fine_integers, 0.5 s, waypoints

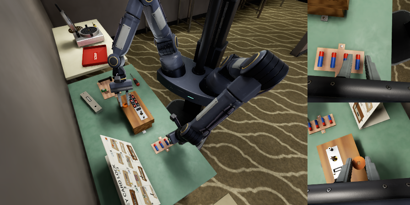R 482 -183 160, 34 40 -85, 77 -64 1, 27. L 437 95 55, -20 -47 -86, -92 40 0, 25. Base. Camera 805 263 783, -51 -40 -76, -60 80 -1
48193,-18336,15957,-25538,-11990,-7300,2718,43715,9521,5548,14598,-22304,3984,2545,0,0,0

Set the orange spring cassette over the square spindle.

43635,-11469,13295,-24245,-13770,-6793,119,43714,9551,5546,14601,-22305,3987,2545,-20,7,1
